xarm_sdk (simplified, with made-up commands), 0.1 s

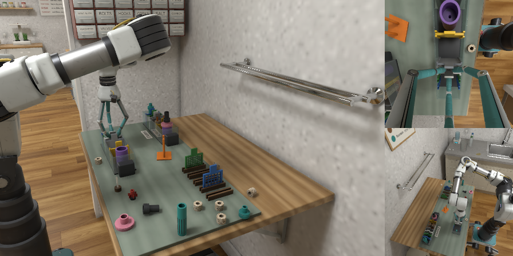R 372 116 878, 0 4 -100, -88 48 2, 20, tips 0 -17 200, 14 8 199, -14 8 200. Base. Camera 186 -972 1332, 41 83 -38, 90 -44 0
arm.set_servo_cartesian([371.7, 116.1, 878.0, 178.9, 1.8, -118.9])
arm.set_gripper_position(99)
arm.move_thumb(0.0, -16.9, 199.8)
arm.move_index(14.3, 8.4, 199.3)
arm.move_middle(-14.0, 8.2, 199.6)
base.move(0.0, 0.0, 0.0)

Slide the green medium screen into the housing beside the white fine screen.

arm.set_servo_cartesian([375.0, 110.6, 907.2, 178.8, 1.9, -119.0])
arm.set_gripper_position(103)
arm.move_thumb(0.0, -16.9, 199.6)
arm.move_index(15.3, 8.4, 199.3)
arm.move_middle(-15.0, 9.2, 199.6)
base.move(0.0, 0.1, 0.0)
